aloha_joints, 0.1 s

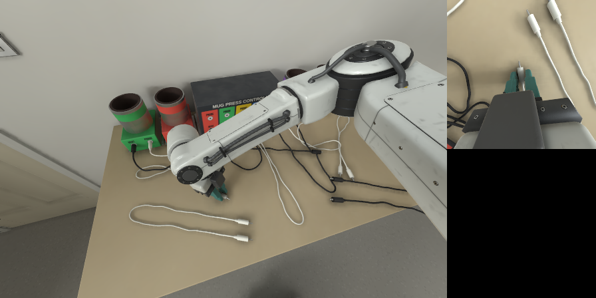R joints 21 88 -113 119 95 -86 -131, 675 146 19, -27 -29 -92, -74 68 0, 18. Torso joints 434. Base. Head -14 54. Camera 513 177 495, 56 -15 -81, -25 -97 0
[0.375, 1.539, -1.966, 2.069, 1.661, -1.505, -2.294, 0.19, 0.434, 0.000, 0.000, 0.000, -0.252, 0.949]

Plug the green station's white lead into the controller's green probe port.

[0.375, 1.539, -1.966, 2.069, 1.662, -1.505, -2.294, 0.01, 0.434, 0.000, 0.000, 0.000, -0.254, 0.950]
